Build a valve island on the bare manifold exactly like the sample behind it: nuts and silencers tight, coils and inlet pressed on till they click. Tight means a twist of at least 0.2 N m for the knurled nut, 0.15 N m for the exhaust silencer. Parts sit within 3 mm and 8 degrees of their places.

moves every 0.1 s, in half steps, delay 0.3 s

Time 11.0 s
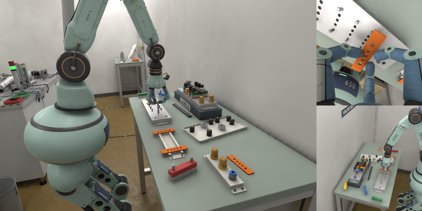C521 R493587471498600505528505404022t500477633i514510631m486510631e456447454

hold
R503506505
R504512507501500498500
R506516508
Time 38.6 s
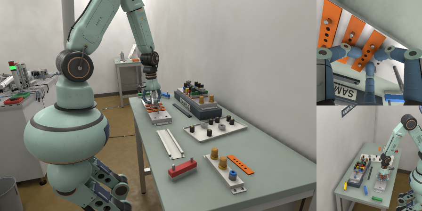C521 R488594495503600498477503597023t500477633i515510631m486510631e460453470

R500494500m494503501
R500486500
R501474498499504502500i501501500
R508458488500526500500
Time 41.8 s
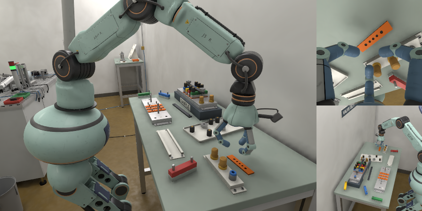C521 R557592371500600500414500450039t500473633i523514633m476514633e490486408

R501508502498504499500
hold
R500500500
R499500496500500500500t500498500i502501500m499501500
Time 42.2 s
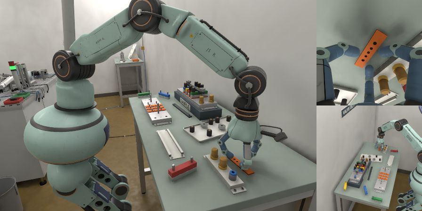C521 R558598370501600499406500466039t500473633i523514633m476514633e492490407

R499504481
R501508469
R501506475
hold
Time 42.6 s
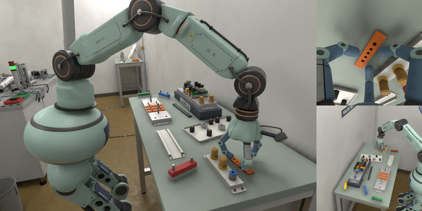C521 R558598369501600499406500466041t500471633i525514633m476514633e492491406

hold
hold
R500502500
R500506500
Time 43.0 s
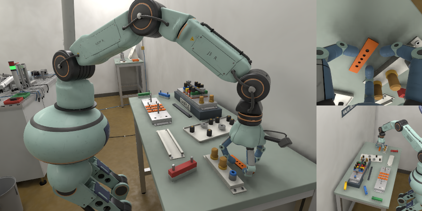C521 R558599365501600499406501466042t500471633i525515633m475515633e492493404

R500510500
R500510500
R500510500
R500512500
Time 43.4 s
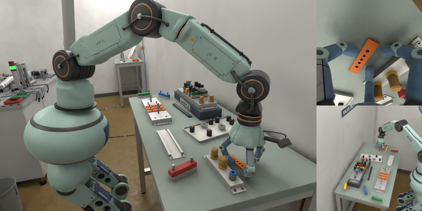C521 R558600365501600499406500466042t500471633i525515633m475515633e492494404

hold
R500500500
hold
hold
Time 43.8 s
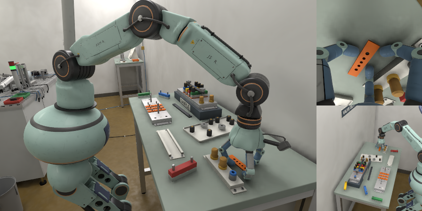C521 R558602365501600499406501466042t500471633i525515632m475515632e493495404

Rm499500500
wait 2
Rt500506500i495497500m505497500
Ri491495500m509495500
Ri496497500m506497500
Rt500503500i496497500m504497500
Rt500498500i499500500m500499500
Rt500500499i497498498m503498498
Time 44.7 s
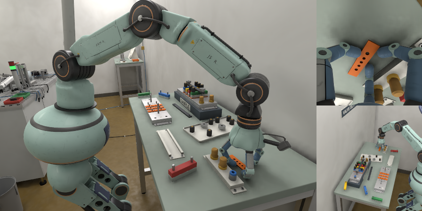C521 R558602365501600499406501466029t500476633i519511633m481511632e493494404

Rt500501498i495497497m504497497
Rt500503499i495497498m505497498
hold
Rt500504499
Ri498497499m502497499
R500500500t500505498
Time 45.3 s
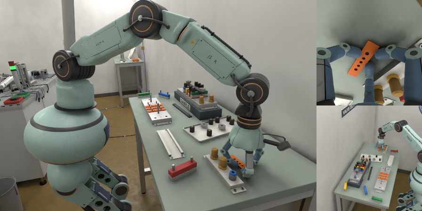C521 R558602365501600499406501466025t500476632i516510631m484510631e493494404

R500492500
R500486500
R500488500
R499488502
R494466513502492501500
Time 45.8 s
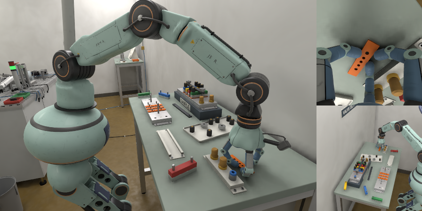C521 R558600365501600499406501466023t500476632i515510632m485510632e492493404

R486442527502482499500
R474430555501476498500
R460436580500472500500t500504498i499496499m501496499
R454444597500468500500
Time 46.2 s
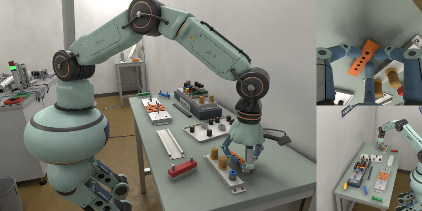C521 R557595367501600500408501462023t500476633i515510632m485510632e490487406

R450456602502468501500
R449464606502468501500
R448470608502468501500
R445474611502468501500
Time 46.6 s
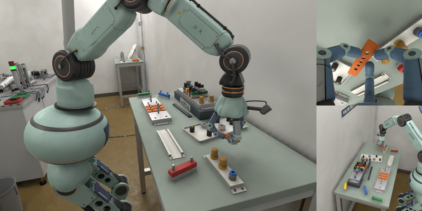C521 R548582385503600500418502442023t500476633i515509632m485509632e481467419

R445480611504468501500
R446484609504468501500i500497499m500496499
R447486612502468501500
R448488610502468501500
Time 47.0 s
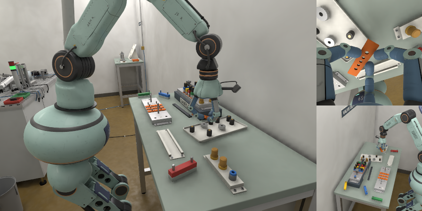C521 R537575409503600501434503424023t500476633i515509632m485509632e470455431

R445490613503468503500
R445494611504468501500
R445496611504468501500
R447498612502466501500
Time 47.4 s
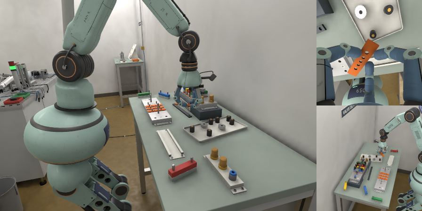C521 R525572433503600502455503411023t500476633i515509632m485509632e460448441

R448500610502468501500
R447504614504468501500
R445508613503468503500
R447512612504468501500
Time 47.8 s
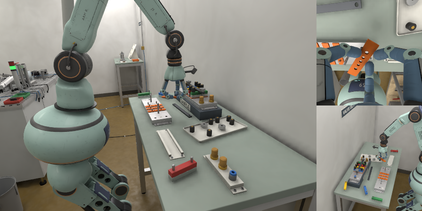C521 R513572457502600503478504403023t500476633i515509632m485509632e453444448

R450518610504468501500
R451526607504468501500
R454534595504470501500
R468540570504478501500
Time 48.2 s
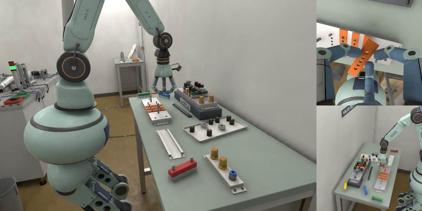C521 R501573482501600505502505400023t500476633i515509632m485509632e450444455

R482542543504484501500
R492540521
R498536506
R500534500500500500500
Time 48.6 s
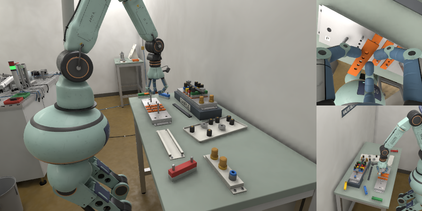C521 R492581499500600506521506402023t500476633i515509632m485509632e454448464

R500532500
R500520500
hold
R500500500
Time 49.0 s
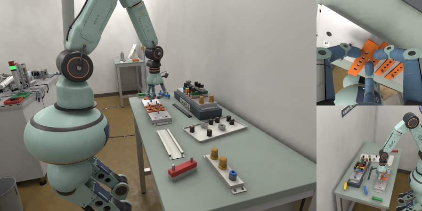C521 R492589501499600506523506403023t500476633i515509632m485509632e459452468

hold
hold
R501502498502498501500
R501504498502498499500
R501508498501498498500
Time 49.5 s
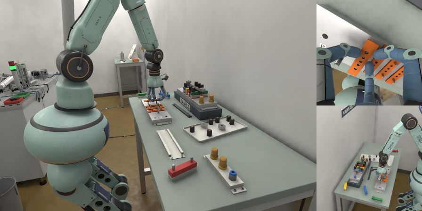C521 R492591501499600506523506403023t500476633i515509632m485509632e460453469

R500510500
R500512500
R500510500
hold
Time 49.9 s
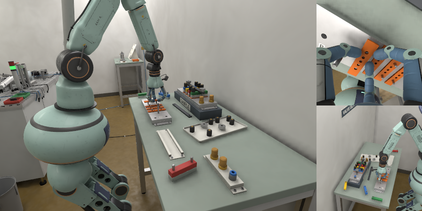C521 R492592501500600507525507403023t500476633i515509632m485509632e461453469

hold
hold
R500498500t500503498i500498500m500498500
Rt500501500i500499500m500499500
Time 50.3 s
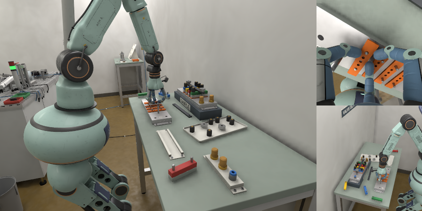C521 R492594501500600507525507403023t500476633i515509632m485509632e461454469

R500498500t500498500i502501500m498501500
R500496500t500496500i504502500m496502500
Rt500494500i508504500m492504500
R498496499t500498500
R500488500i505503501m495503501
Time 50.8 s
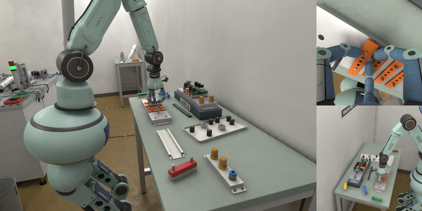C521 R492593501500600507525507403025t500475633i515509632m485509632e461454469

R500480500t500502500
R500466500
R500452500
R500440500
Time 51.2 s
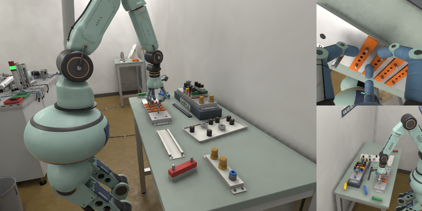C521 R492591501500600507525507403037t500472633i522513632m478513632e459452468

R500434500
R500432500
R500434500
R500438500
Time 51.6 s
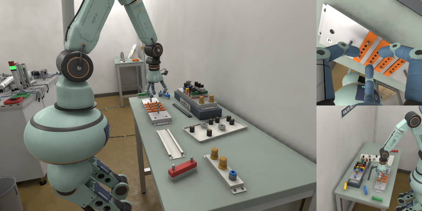C521 R492580501500600507525507403038t500473633i523514633m477514633e451446462

R500446500
R500460500
R501474502
R501488502
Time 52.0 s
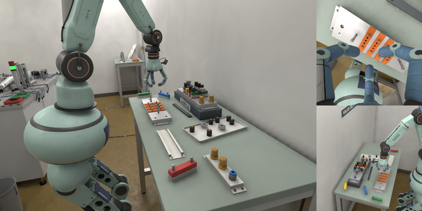C521 R492566501500600507525507403038t500473633i523514633m477514633e443441456

hold
hold
hold
B499505500
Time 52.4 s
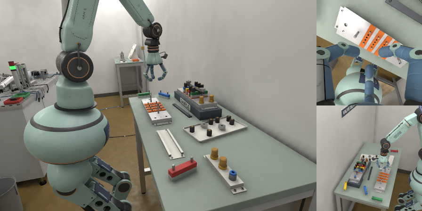C521 R492561501500600507525507403038t500473633i523514633m477514633e441440455

B498513500
B497521500
B497526501
B496529501
B496527500
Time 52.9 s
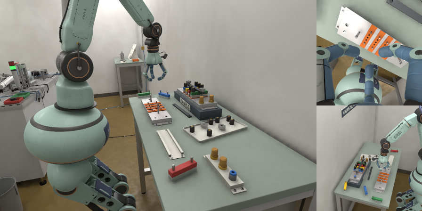C521 R490561504500600507525507403038t500473633i523514633m477514633e439441459

B497522500
B498514500
hold
hold
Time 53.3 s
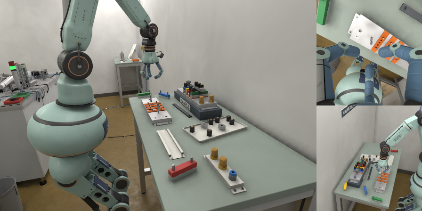C521 R486561515500600507525507403038t500473633i523514633m477514633e435441470

hold
hold
hold
hold
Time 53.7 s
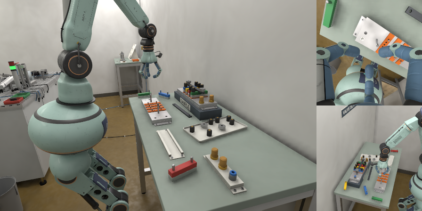C521 R485561517500600507525507403038t500473633i523514633m477514633e435441471

hold
Ri501500500m499500500
Rt500493506i507504506m493504506
Rt500475514i522513514m478513514
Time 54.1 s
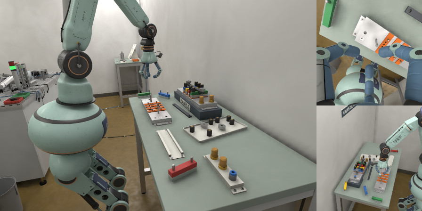C521 R485561517500600507525507403038t500473633i523514633m477514633e435441471

Rt500460514i535520515m465520515
Rt500458508i539522508m461523508
Rt500470500i529516500m472516500
Rt500483498
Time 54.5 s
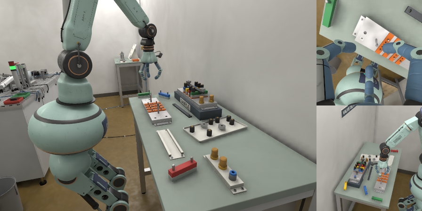C521 R485561517500600507525507403083t500450647i542525646m457525646e435441471

hold
hold
hold
R501484490t500507500i493496500m506496500
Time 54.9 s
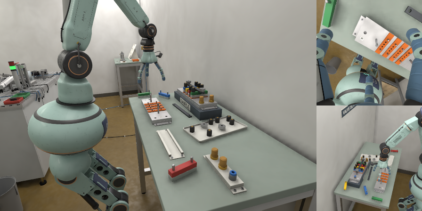C521 R485561517500600507525507403142t500419647i571541647m430540647e435441471

R505468474500498500500t500513500i489494500m511494500
R510462443500496500500i489494500m510494500
R515464411498496499500t500509500i490494500m510494500
R519472389498496499500t500506500i490494500m510494500
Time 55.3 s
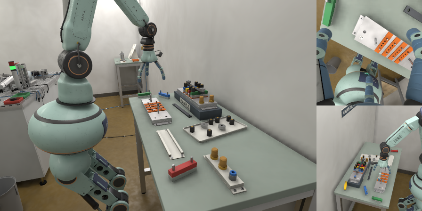C521 R485557515500600507525507404133t500425647i565537647m436537647e432439469

R522480379498494499500t500505500i490494500m510494500
R523488376496494501500t500505500i490494500m510494500
R524494374496494501500t500507500i490494500m510494500
R522500373496494499500t500508500i490494500m510494500
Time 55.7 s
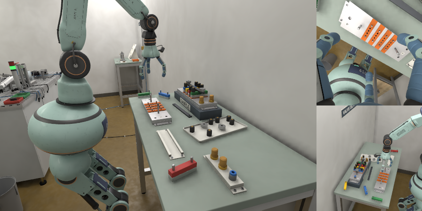C521 R490551492500600507529507405107t500435647i552530647m448530647e424437462

R522502373496494499500t500509500i490494500m510494500
R522504371496494499500t500509500i490494500m510494500
R524508372496494499500t500509500i489494500m511494500
R524512374494494500500t500508500i491495500m509495500
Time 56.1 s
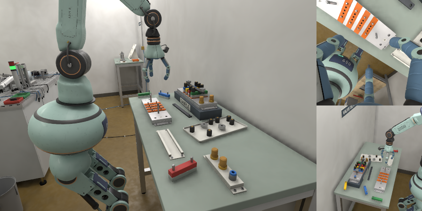C521 R494550464500600506533506406084t500444647i541523647m459523647e424437460

R524514372494494500500t500511500i495498500m505498500
R524516372496494499500t500512500i497498500m503498500
R524520372496494499500i499500500m501500500
R524524374496496499500t500503499i494496499m506496499
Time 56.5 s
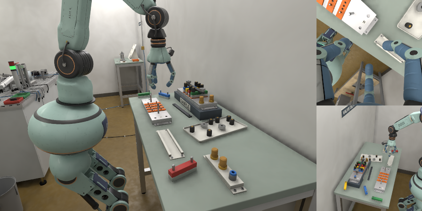C521 R500552436500600504538504407060t500455647i530517647m470517647e433439456

R524528374496494499500t500504499i499500500m501500500
R524532372496494499500t500505499i496497499m504497499
R524536374494494498500t500503500i502501500m498501500
R523540377494494498500
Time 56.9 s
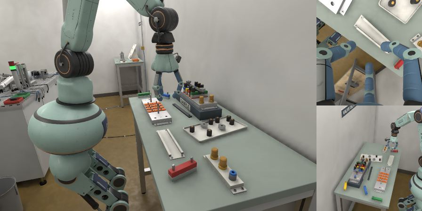C521 R505557409500600503541503409049t500464647i527515646m473515646e445444445

R521548381496494499500
R520558385496494499500
R521568391496494499500
R517576411
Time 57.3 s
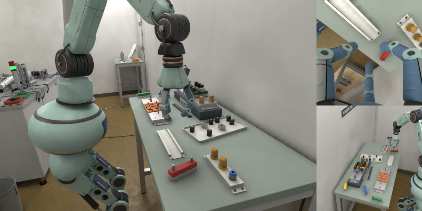C521 R509566382500600502546501411049t500467646i528516646m472516646e456454429

R513580433496496499500
R507568462496496499500
R502550484
R502528494
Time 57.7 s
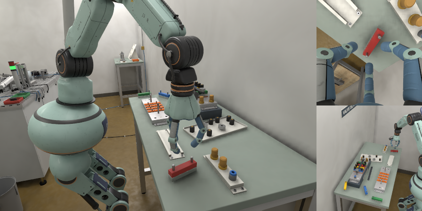C521 R513581362500600501549500413050t500467646i528516646m472516646e464468414

hold
hold
hold
R500504500500498500500
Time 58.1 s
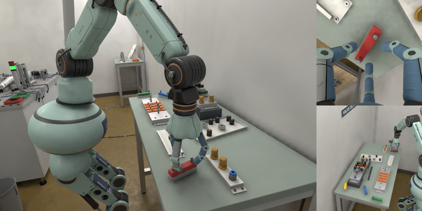C521 R513588360501600500549499413050t500467646i528516646m472516646e466472412

R501508502
R501510502
R502510501
R500512500
R500512500
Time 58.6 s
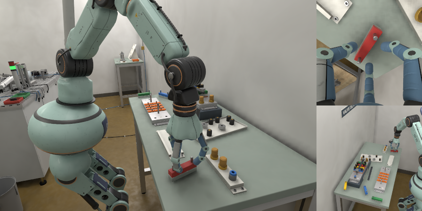C521 R513589360501600500550499413050t500467646i528516646m472516646e467473411

R500512500
R500510500
R500510500
R500512500
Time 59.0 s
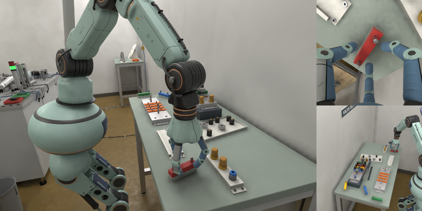C521 R514591360501600500550499413050t500467646i528516646m472516646e467474411

hold
hold
R500500500
hold
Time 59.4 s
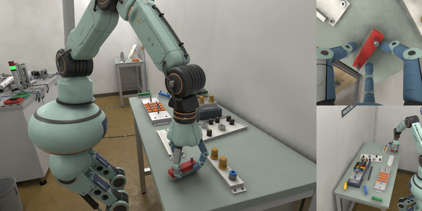C521 R513594360501600500550499413050t500467646i528516646m472516646e468475410

Rt500503500i497499500m503499500
Rt500512500i490494500m510494500
hold
Rt500503500i498499500m501499500
Rt500504499i495497498m505497498
Rt500507497i491495496m509495496
